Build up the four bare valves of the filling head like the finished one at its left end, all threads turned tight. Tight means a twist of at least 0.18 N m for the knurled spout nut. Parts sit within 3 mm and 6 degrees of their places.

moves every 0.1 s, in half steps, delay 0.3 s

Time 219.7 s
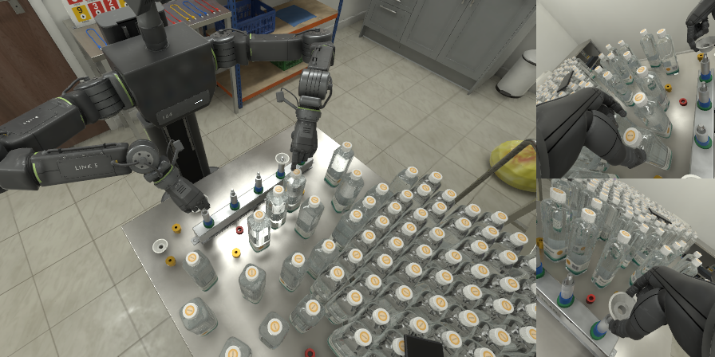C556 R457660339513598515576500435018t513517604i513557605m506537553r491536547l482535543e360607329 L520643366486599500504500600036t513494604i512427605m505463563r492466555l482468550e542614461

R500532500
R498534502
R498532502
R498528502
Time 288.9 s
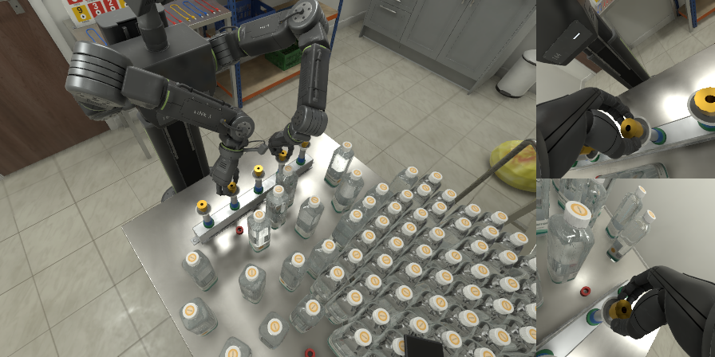C556 R477663354507599513454514412025t511518604i520557605m505556605r492535547l482535543e424574357 L515663386512599493588486454025t513479604i521442605m506443605r492466547l482465543e529588442

R498498502500348498500r500497504 L498498496500344500500i500497500r500501504l500502505e520528595
R498498502500348498500t500499500r500499505l500499502 L498498498500346500500t499502500e507508580
R498498504500346500500l500500501 L498498500498346502500r500500502l500500503e502504568
R498500504500346498500r500501503l501500501 L498496500498346502500l500500501e500504550
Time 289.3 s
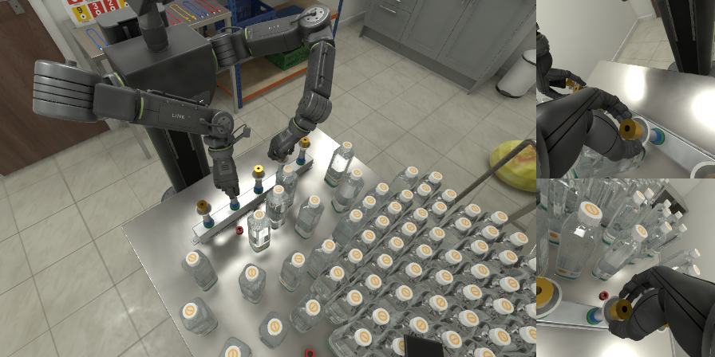C556 R477663354496599514524515404033t512516604i520561605m505562605r492535549l482534545e412576347 L515663386515599504596485524034t513483604i520437605m506438605r492466549l482466544e538598458

R498500502500346498500r500500502l501499502 L498498498498346502500r500500502l500500501
R500498500502346498500l500500501 L500498498498346500500r500500502l500500501e498494502
R500498498502346498500l500500501 L500498498498344500500
R498498500502346498500l500500501 L500496498498344498500r500500502l501500501
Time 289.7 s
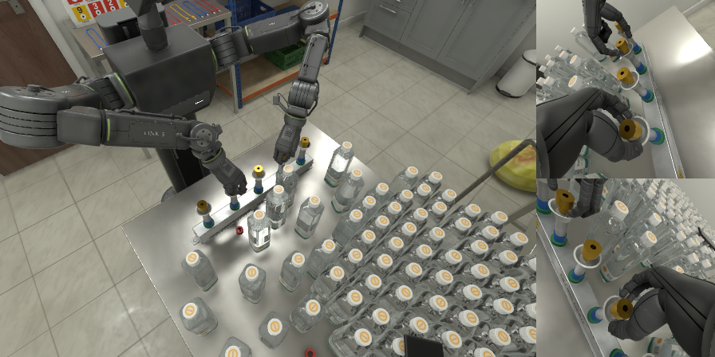C556 R477663355485599505593516466036t512514604i519563605m505563605r492534554l482533548e399582337 L515663386505599515534484593036t512485604i520436605m506437605r492466553l482467548e539599471

R498498500504346498500 L502496498498344498500e482456423
R496500502504346498500l500500501e547584482 L502498500498344496500e466432403
R496500504504344498500e568558498 L500498504500344496500e440404387
R494500504504344498500e584516515 L500498504502344496500e411384377
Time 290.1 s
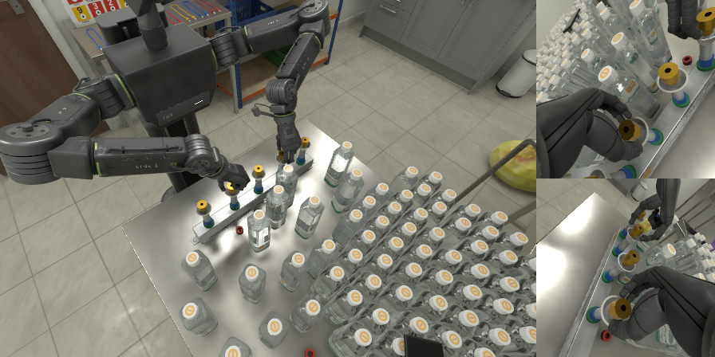C556 R477663354485599493591516539036t512514604i519563605m505563605r492534555l482533549e393596329 L515663386493599515461484591036t512485604i520436605m506437605r492466555l482467549e538597469

R494498504502344500500t500505500i500496500m501496500e597472534 L500496506502344496500t500495500i500505500m500504500e396390378
R494498504502344500500e608418563 L502496506502342496500e394414386
R498496502500370500500t500505500i500496500m500495500e599398578 L500494506502368496500i500505500m500504500e410442411
R500496500500418500500t500504500i500496500m500495500 L500496504502414498500t500496500i500505500m500504500
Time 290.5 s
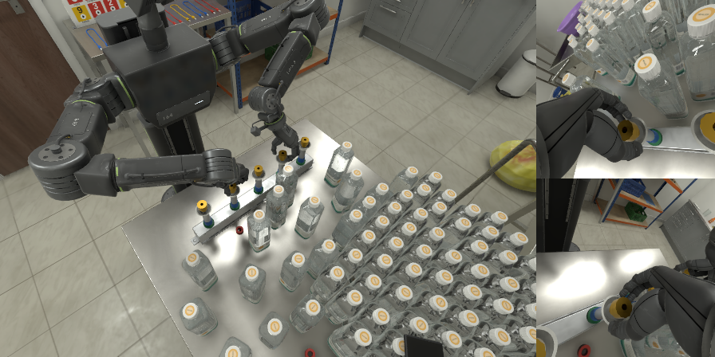C556 R476663354497599486519515597036t512515604i519563605m505563605r492534555l482533550e402606327 L515663386484599503403484519036t512485604i520436605m506437605r492466556l482467550e530584453

R500496500t500504500m500495500 Lt500496500i500505500m500504500
Rt500504500i500496500m500495500e513484515 Lt500496500i500505500m500505500
Rt500499500i500496500m500495500 Lt500500499i500501500m499500500
Rt500503499i500499500m500499499 Lt501495499i500502499m499502499r500500499
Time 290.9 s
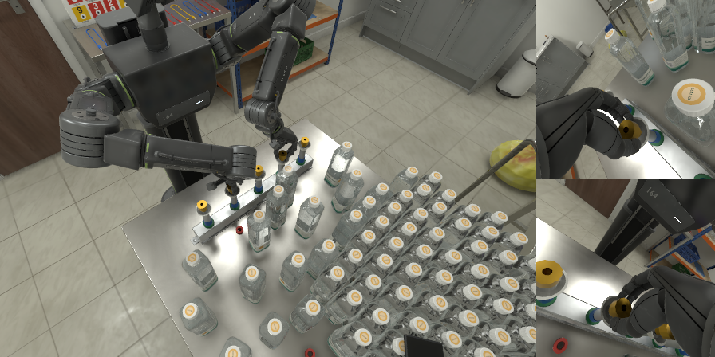C556 R477663355506599488455513588025t513520604i519558605m505557605r492534555l482533550e417594337 L515663386487599493412486454025t513479604i520443605m506441605r492466556l482467550e516573438

Rt501508498i500498499m500496498r500500499l500500499 Lt501490497i499505498m500505498r500500497l500500498
R498500498498508500500t501514496i500496498m500495497r500500497l501500498 L498498500500508500500t501489497
R498500498498548500500t501514497i499495499m499494498 L498498500500548500500t501492499m500504499e506494520
R498498500498594500500i499494499m499493498l501501498e443520463 L498498500500596500500r500500498l501500498
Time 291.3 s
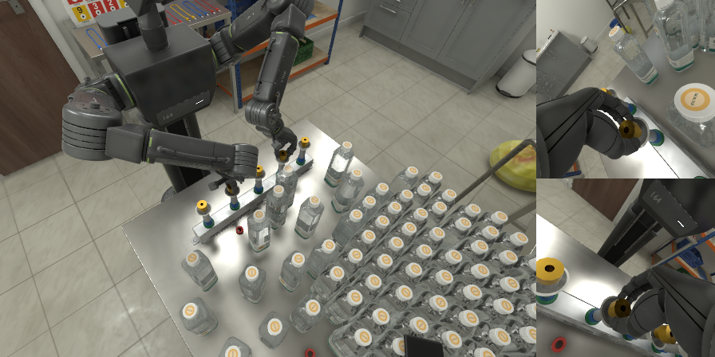C556 R477663355507599488453514587023t513520604i520557605m506555605r492534555l482533550e418591339 L515663386487599493414486452023t513478604i520444605m505442605r492466555l482467550e515572437

R500498500500632498500t502512497r500500498l501500498e413540445 L498498500500634500500t501492498r500500498e552518574
R500498498500650498500m500492497r500500498e399546442 L496498498500650500500t500491497r500500498l500500498e587556599
R502498498502656498500r499500498l500500498 L496500496498654500500t499489497i499505499m500504499r500500498l500500498e606594616
R502498498502658498500e419478489 L496498498498654500500t500489497i499506499m500505498r500500498e604624622
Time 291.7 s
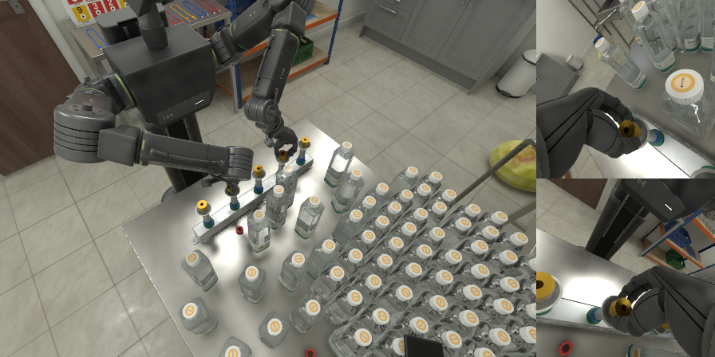C556 R477663354504599486471515595021t512523604i520557605m505556605r492534552l483533548e415591338 L516663386486599496405485471021t513478604i520445605m505443605r492466553l482467548e516571440

R500498498502658498500i499493498r500500498l500500498 L498498498498654500500t500489497r500500498l500500498e588632619
R500498498502658498500e465416535 L498498500498654500500r500499498
R500498500502656498500 L498498500498654500500l500499499
R500498500502652496500m500493498r500501499l500501499 L498498500496652500500
